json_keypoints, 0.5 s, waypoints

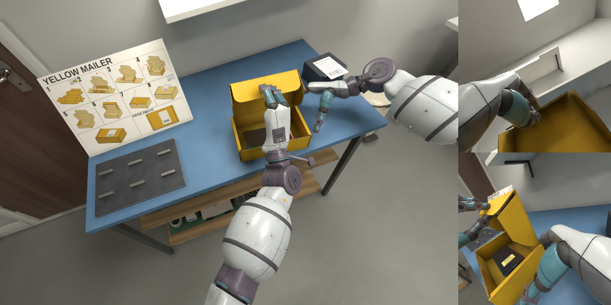R 813 -134 824, -25 72 -64, 94 33 0, 119, tips 21 -14 152, 29 127 154, 5 130 154. L 821 -10 972, 99 -15 -3, -2 2 -100, 3, tips 22 -47 153, 31 -70 156, 6 -71 155. Base. Camera 377 206 1426, 55 -8 -83, -33 -94 -12
{"right": {"points": [843.7, -221.0, 901.1, 747.8, -157.4, 823.6, 878.9, -111.2, 824.1], "thumb": [21.3, -13.9, 151.8], "index": [29.4, 127.0, 154.0], "middle": [5.4, 129.9, 154.2]}, "left": {"points": [702.0, 7.6, 975.0, 820.3, -10.0, 960.3, 820.9, -10.4, 983.2], "thumb": [21.7, -47.3, 153.1], "index": [31.3, -70.4, 156.1], "middle": [6.1, -70.8, 155.2]}, "base": [0.0, 0.0, 0.000]}

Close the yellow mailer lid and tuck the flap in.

{"right": {"points": [843.1, -221.3, 898.8, 748.4, -156.5, 821.8, 878.3, -111.8, 822.2], "thumb": [21.3, -13.7, 151.2], "index": [30.0, 117.3, 156.0], "middle": [5.5, 130.1, 154.1]}, "left": {"points": [705.5, 2.1, 965.0, 820.6, -15.4, 932.6, 824.9, -16.5, 961.8], "thumb": [21.5, -42.5, 152.3], "index": [31.6, -74.0, 154.8], "middle": [5.9, -74.1, 154.4]}, "base": [-0.1, 0.1, 0.000]}
